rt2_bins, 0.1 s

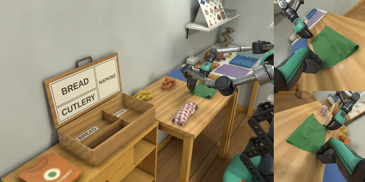R 569 -165 830, 1 2 -100, 2 100 2, 0, tips 14 43 124, 21 49 125, 5 48 126, -12 47 122, -27 49 109. L 573 63 830, 0 -1 -100, -1 100 -1, 0, tips 15 -37 126, 20 -49 125, 4 -47 125, -13 -47 122, -27 -49 109. Base. Camera -127 1665 1712, 53 -71 -46, -80 -60 0

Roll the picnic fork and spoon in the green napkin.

0 127 127 131 128 128 128 255 128 128 128 128 128 128 128 128 128 128 128 128 128 128 128 128 129 131 128 128 128 254 128 128 128 128 128 128 128 128 128 128 128 128 128 128 128 128 128 128
